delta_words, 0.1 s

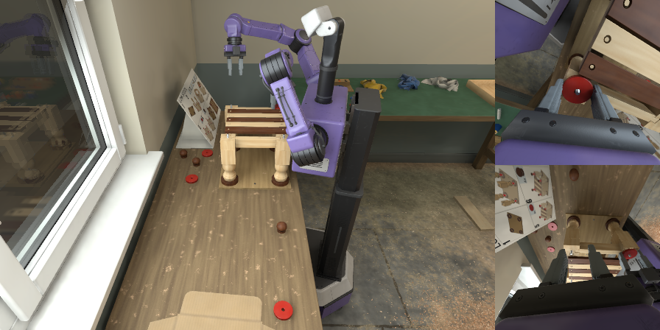R -58 543 1459, 1 95 -32, 98 6 21, 40. L 146 653 1334, 0 100 0, -97 0 -24, 53. Base. Camera 897, 0 60 80, 100 0 0

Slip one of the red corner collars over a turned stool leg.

L down 1 tipaway 0 open 13 B500500500
